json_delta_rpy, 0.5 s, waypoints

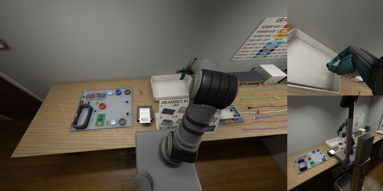R 511 -177 1018, 0 0 -100, 95 -32 0, 3, tips 13 28 104, 14 50 106, 5 37 53. Base. Head -5 55. Camera 11 152 1538, 57 -5 -82, -9 -100 0

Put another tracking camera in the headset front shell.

{"arm": {"position": {"x": -84.3, "y": -205.8, "z": 0.2}, "rotation": {"roll": -0.2, "pitch": 0.0, "yaw": -12.3}, "grip": 0.00, "thumb": {"thumb_x": 1.7, "thumb_y": 14.3, "thumb_z": -4.6}, "index": {"index_x": 2.0, "index_y": -14.6, "index_z": -5.3}, "middle": {"middle_x": -0.1, "middle_y": 0.0, "middle_z": 0.3}}, "base": {"forward": 0.1, "left": 0.1, "turn_left": 0.0}}
